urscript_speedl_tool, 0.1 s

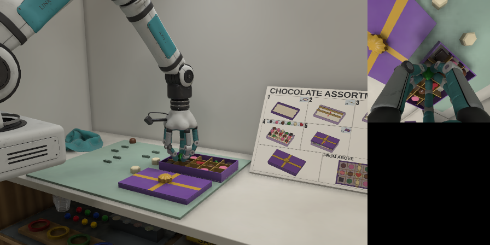R -15 337 1056, 0 100 0, 70 0 71, 24, tips 0 -20 147, 18 -6 146, 11 15 147, -12 17 147, -20 -7 147. Base. Camera 401, 0 21 98, 100 1 0

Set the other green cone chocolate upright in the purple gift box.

speedl(in_tool([0.000, 0.001, 0.030, 0.00, 0.00, 0.00]), a=5)
rq_move(241)
set_thumb([0.000, 0.000, 0.000])
set_index([0.000, 0.000, 0.000])
set_middle([0.000, 0.000, 0.000])
set_ring([0.000, 0.000, 0.000])
set_little([0.000, 0.000, 0.000])
set_base([0.000, 0.000, 0.00])
